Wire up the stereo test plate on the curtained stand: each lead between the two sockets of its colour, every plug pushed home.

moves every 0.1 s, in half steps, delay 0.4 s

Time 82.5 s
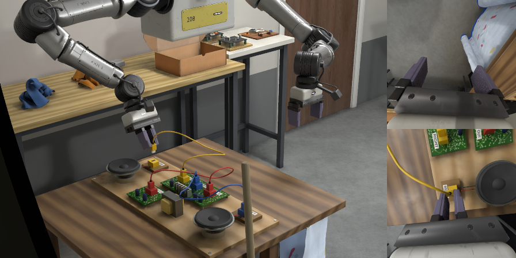C522 R464677665535585459423501436014e386585682 L582672699500600500425500434094e606633777

R502518502
R500522502502500502500
R498520500
R500516500
R500512500
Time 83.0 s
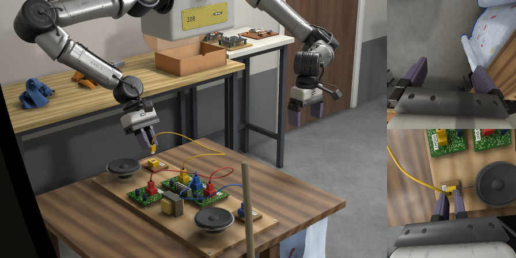C522 R464678664535584459423500436014e386586682 L582672699500600500425500434094e606633777

R500508502
R500506502
R500506502
R500506502
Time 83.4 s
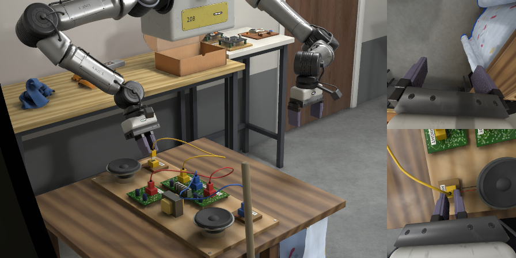C522 R464682665534585460423500436014e387589681 L582672699500600500425500434094e606633777

R500508502502500502500
R500510504
R500510504
R500510504
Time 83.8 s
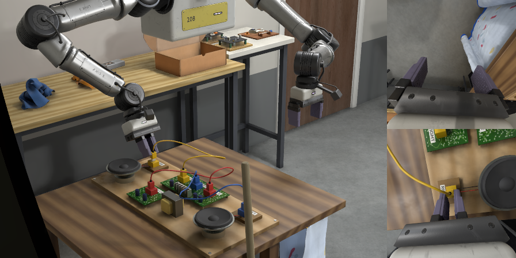C522 R464683665534585459423500436014e387590681 L582672699500600500425500434094e606633777

hold
hold
R499514506
R499520508504500502500
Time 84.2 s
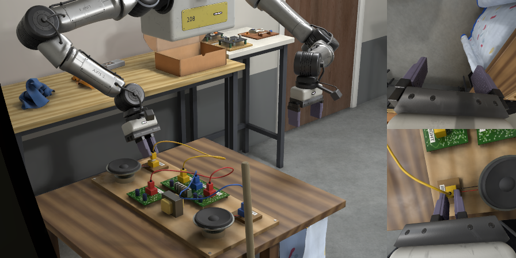C522 R464684665534585459423499436014e388590681 L582672699500600500425500434094e606633777

R499526510
R499530510
R501534512508500505500
R501538514
hold
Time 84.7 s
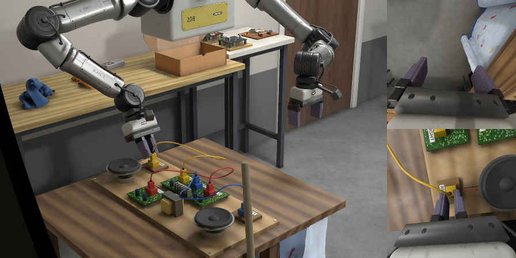C522 R464684665534585459423499436014e388591681 L582672699500600500425500434094e606633777

R499530514
R499520510506500502500
R499510506
R500504502504500502500
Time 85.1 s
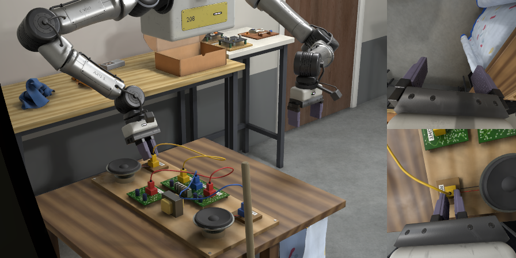C522 R464685665534584458423499436014e388592680 L582672698500600500425500434094e606633777

R500498500502500500500
hold
hold
hold
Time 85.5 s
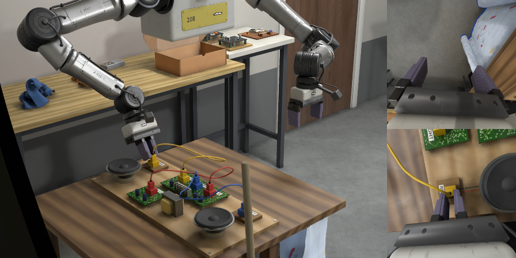C522 R464685665534585459423500436014e388591681 L582672699500600500425500434094e606633777

R500498500500500500510
R500500500500500500511
hold
hold
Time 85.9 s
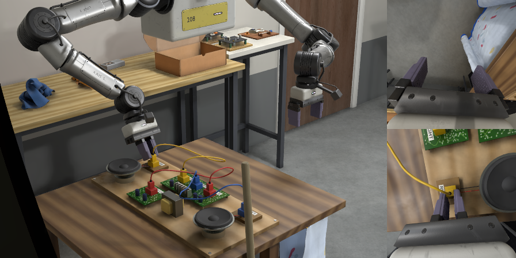C522 R464685665534585460423500436014e388591681 L582672699500600500425500434094e606633777

hold
R500500502500500500525
R496488506
R487470511
R475442516
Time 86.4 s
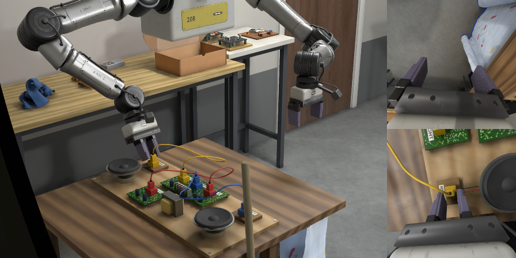C522 R464685665534585459423500436025e388591681 L582672699500600500425500434094e606633777

R467420515e465422537
R467416505e462420547
R472426496e472428544
R481448492
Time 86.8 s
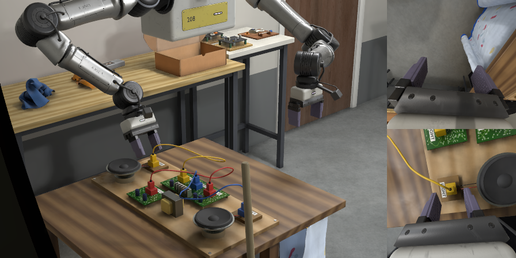C522 R462681666534585459423500436050e387588682 L582672699500600500425500434094e606633777

R489470493
R495486494
hold
hold
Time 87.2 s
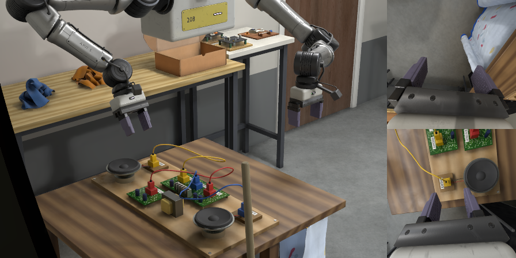C522 R455663667534585460423500436050e379569692 L582672699500600500425500434094e606634777

hold
hold
hold
hold
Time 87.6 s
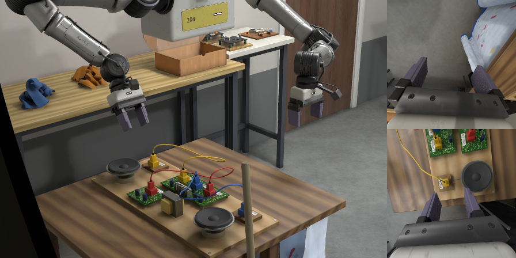C522 R455661666534585460423500436050e379567693 L582672699500600500425500434094e606633777

hold
hold
hold
hold
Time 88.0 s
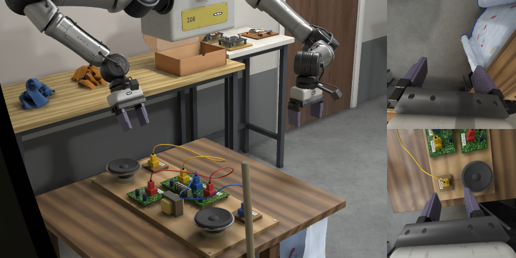C522 R455661666534585460423500436050e379567693 L582672699500600500425500434094e606633777

hold
hold
hold
hold
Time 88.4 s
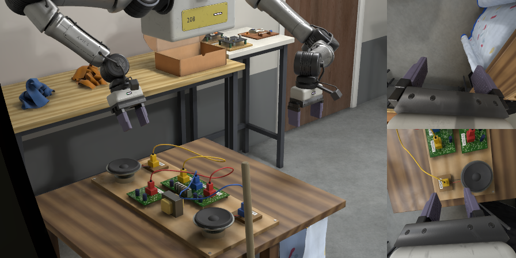C522 R455661666534585459423500436050e379567693 L582672699500600500425500434094e606633777

done
